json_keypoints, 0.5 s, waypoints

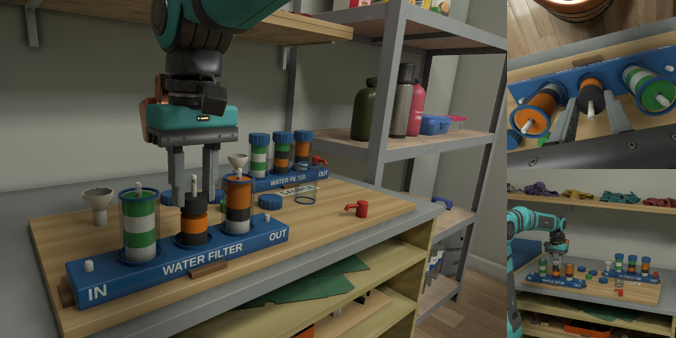R 512 -58 115, 0 -1 -100, 9 100 -1, 36. Camera 144 185 267, 70 -67 -25, -68 -73 5
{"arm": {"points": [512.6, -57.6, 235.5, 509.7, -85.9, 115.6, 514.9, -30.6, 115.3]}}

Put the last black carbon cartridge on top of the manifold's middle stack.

{"arm": {"points": [512.2, -57.5, 228.0, 509.9, -81.8, 108.1, 514.4, -34.3, 107.8]}}
